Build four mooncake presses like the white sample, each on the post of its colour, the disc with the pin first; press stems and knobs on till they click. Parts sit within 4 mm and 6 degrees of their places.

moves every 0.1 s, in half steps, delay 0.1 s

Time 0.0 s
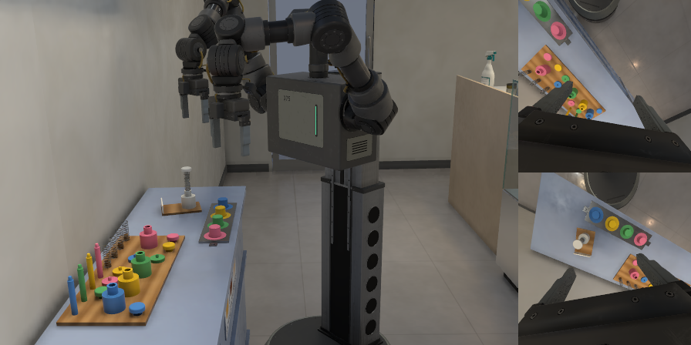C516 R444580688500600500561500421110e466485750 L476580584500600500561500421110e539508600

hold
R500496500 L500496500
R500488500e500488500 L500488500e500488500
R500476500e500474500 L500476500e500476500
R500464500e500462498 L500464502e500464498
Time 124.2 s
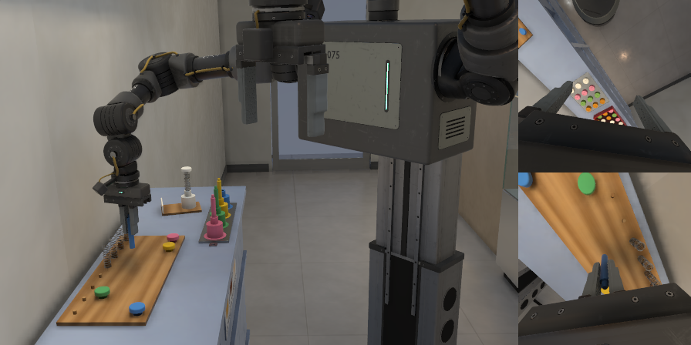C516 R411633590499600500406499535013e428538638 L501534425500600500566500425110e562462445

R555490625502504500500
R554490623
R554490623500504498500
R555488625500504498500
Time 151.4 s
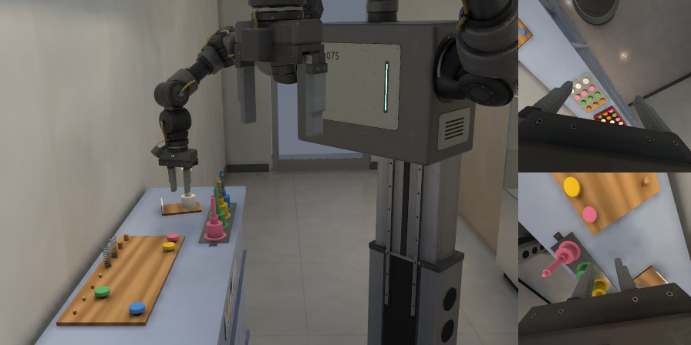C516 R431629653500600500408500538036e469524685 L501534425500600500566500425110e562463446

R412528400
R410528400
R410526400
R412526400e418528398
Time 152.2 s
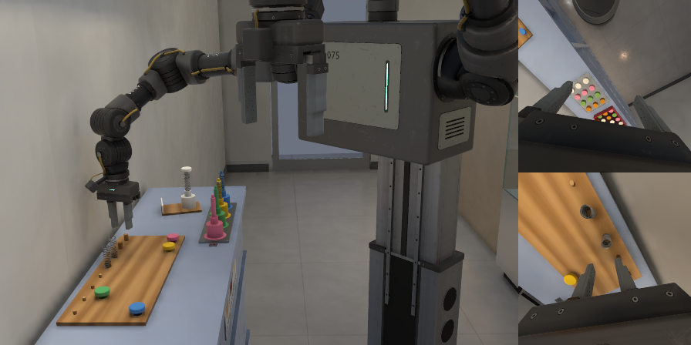C516 R395641612501600500408500538036e432537647 L501534425500600500566500425110e562463445

hold
hold
hold
hold
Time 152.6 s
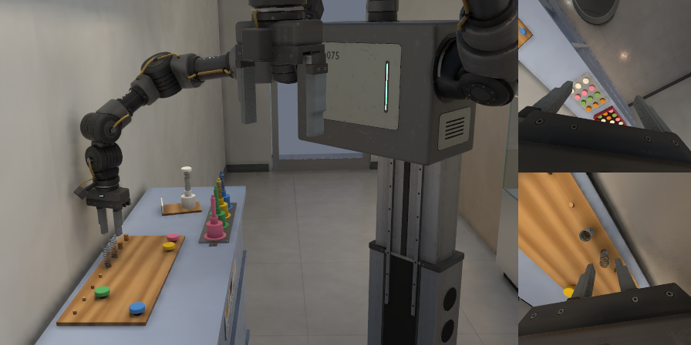C516 R391642608499600500408499538036e430538642 L501534425500600500566500425110e562462445

R500514498
R500532500
R500546502
R500548502
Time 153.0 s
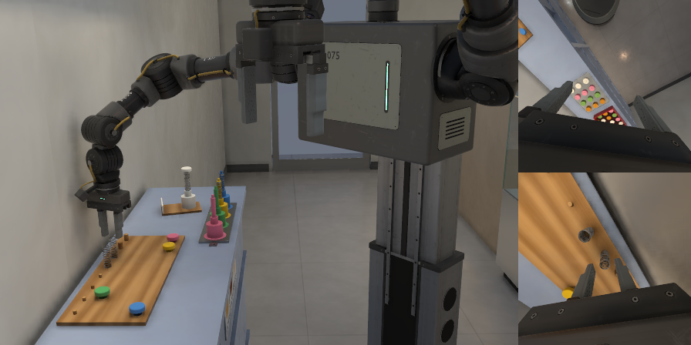C516 R391645608499600500408499538036e429540641 L501534425500600500566500425110e562463445

R500540500
R500526500
R500510500
hold
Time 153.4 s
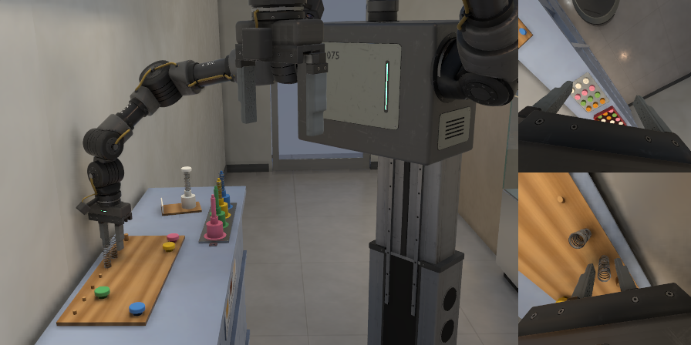C516 R391653608499600500408499538036e429544638 L501534425500600500566500425110e562462445

hold
R500500500500500500481
R500500500
hold
hold
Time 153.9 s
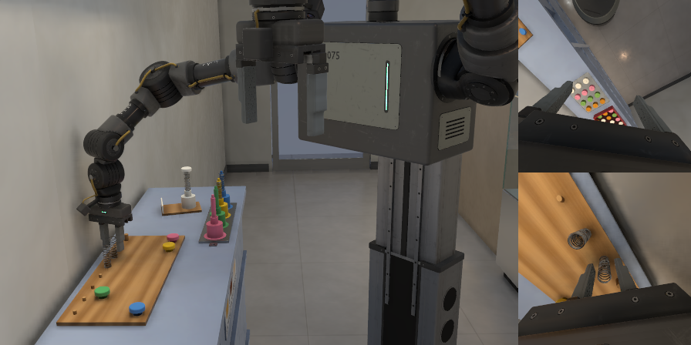C516 R391654608499600500408499538035e429545638 L501534425500600500566500425110e562463445

hold
hold
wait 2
R502456500500500500494
R507416502
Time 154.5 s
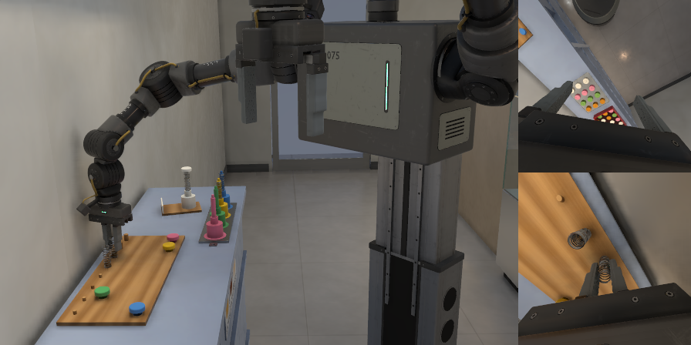C516 R391654608499600500408499538019e429544638 L501534425500600500566500425110e562463445

R535420518
R570446537500500498500
R592462548
R599464552
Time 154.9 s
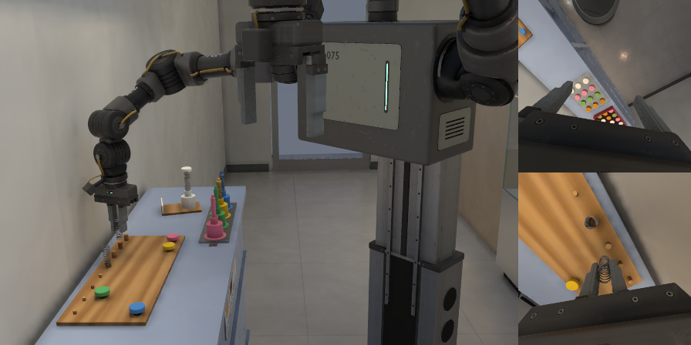C516 R398639611499600500408499538019e433537649 L501534425500600500566500425110e562463445

R601464554
R601464552
R600464550
R600464550
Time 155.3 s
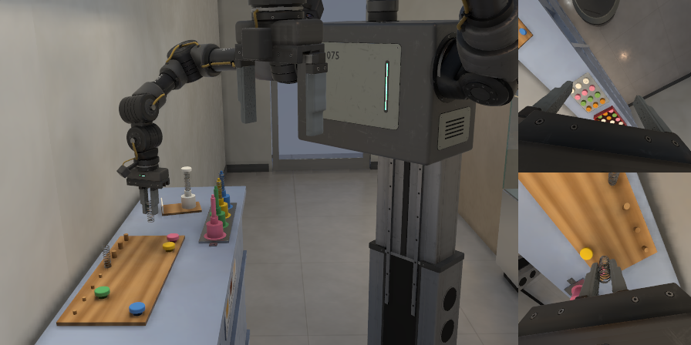C516 R419632623499600500408499538019e446531667 L501534425500600500566500425110e562463445

R601464552e580480567 Le500498500
R601464552
R601466552500500498500
R597466553
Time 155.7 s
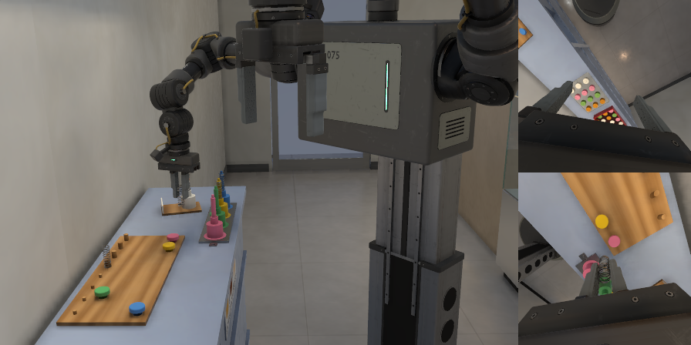C516 R439624633499600500408499538019e463526681 L501534425500600500566500425110e562462445

R584474544e591480544
R565486532
R537502518
R512510507
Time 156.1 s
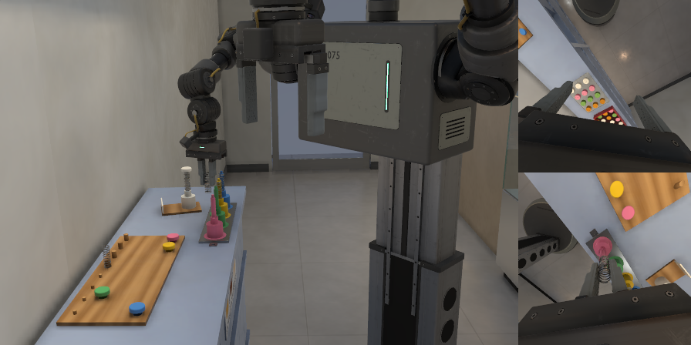C516 R457619642499600500408499538019e481522690 L501534425500600500566500425110e562462446

R498510500
R498504500
hold
hold
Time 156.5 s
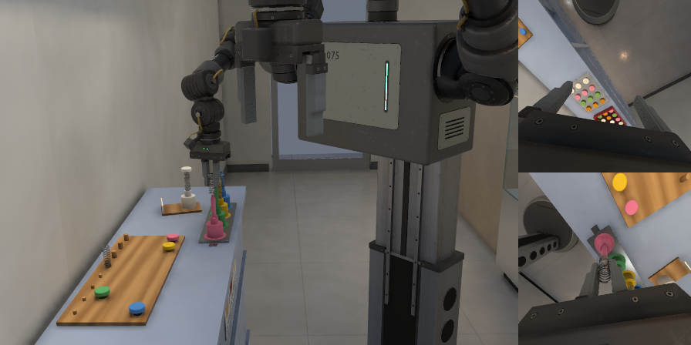C516 R458621643500600500408500538019e482522691 L501534425500600500566500425110e562462446

hold
R500506498
R498516499
R498524499
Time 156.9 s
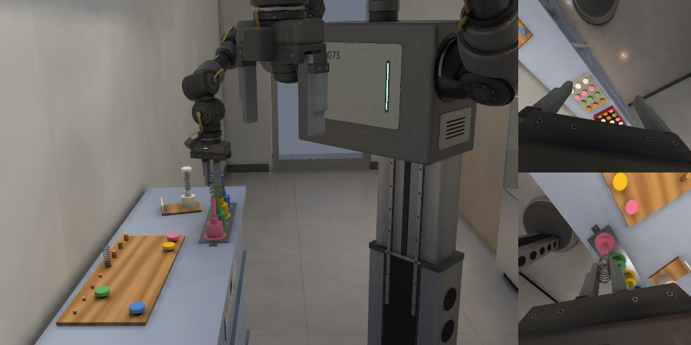C516 R459621643500600500408500538019e482522691 L501534425500600500566500425110e562462446

R500524500
R502516500
hold
hold
